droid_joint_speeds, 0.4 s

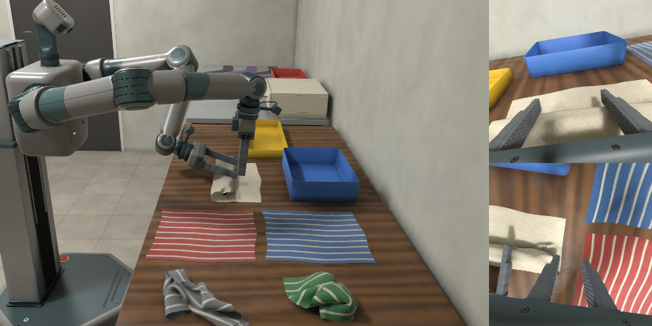R joints 111 32 -115 69 -66 89 33, 712 -287 128, -9 0 -100, -1 -100 0, 40. L joints 105 -7 -133 108 -151 87 140, 690 -71 40, 94 -1 -34, -1 -100 0, 110. Torso joints 569. Base. Camera 689 -1604 676, 2 93 -37, 100 -1 2

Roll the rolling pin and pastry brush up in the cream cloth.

[0.00, 0.00, 0.00, 0.00, 0.00, 0.00, 0.00, 0.69, -0.02, 0.01, -0.01, -0.07, -0.02, -0.06, -0.04, 0.14, 0.000, 0.000, 0.000, 0.000]
